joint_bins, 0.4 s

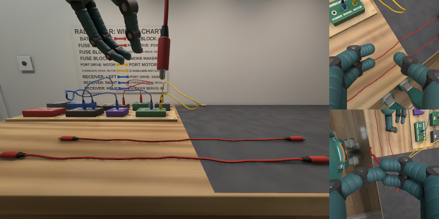R joints 158 61 -64 97 134 -101 92, 323 -37 428, 15 29 -94, 99 -11 13, 0, tips 0 -7 129, 12 3 130, -12 4 130. L joints 121 81 -66 135 -81 63 -37, 420 71 191, 33 -47 -82, -59 -78 21, 26, tips 0 22 146, 12 -21 147, -12 -20 146. Torso joints 396. Base. Head 0 13. Camera 191 0 124, 98 0 -22, 0 -100 0

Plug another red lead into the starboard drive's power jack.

128 128 128 128 128 128 128 0 128 128 128 128 128 128 128 128 128 128 128 128 128 128 128 128 52 128 128 128 128 128 128 128 128 128 128 128 182 128 128 128
